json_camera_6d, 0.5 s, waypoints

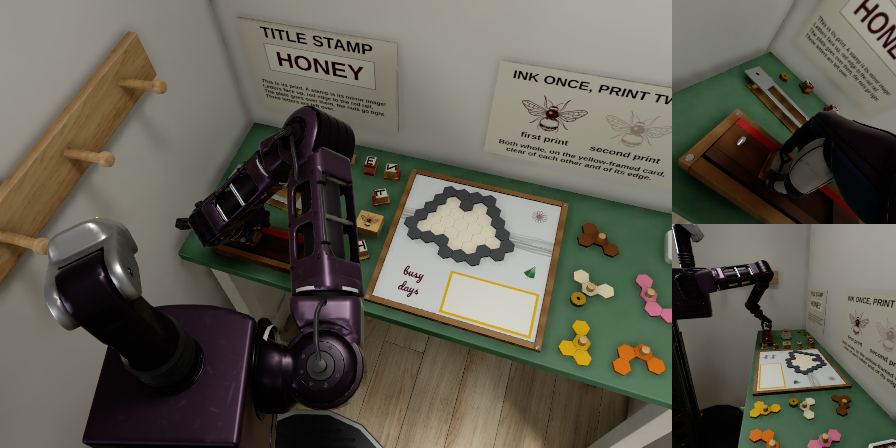R -173 18 1132, 7 55 83, 37 -79 49, 13, tips 13 21 105, 13 55 105, 6 37 56, -8 34 50, -18 34 45. Base. Camera 980, -10 -54 -84
{"arm": {"position": [-0.173, 0.018, 1.132], "rotation": [-0.928, -0.271, 0.256, 0.366, -0.790, 0.492], "gripper": 0.013, "thumb": [0.013, 0.021, 0.105], "index": [0.013, 0.055, 0.105], "middle": [0.006, 0.037, 0.056], "ring": [-0.008, 0.034, 0.050], "little": [-0.018, 0.034, 0.045]}, "base": [0.000, 0.000, 0.000]}

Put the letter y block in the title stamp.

{"arm": {"position": [-0.172, 0.020, 1.133], "rotation": [-0.929, -0.279, 0.243, 0.366, -0.795, 0.485], "gripper": 0.000, "thumb": [0.012, 0.023, 0.104], "index": [0.013, 0.053, 0.105], "middle": [0.005, 0.037, 0.056], "ring": [-0.008, 0.035, 0.050], "little": [-0.018, 0.034, 0.045]}, "base": [0.000, 0.000, 0.000]}
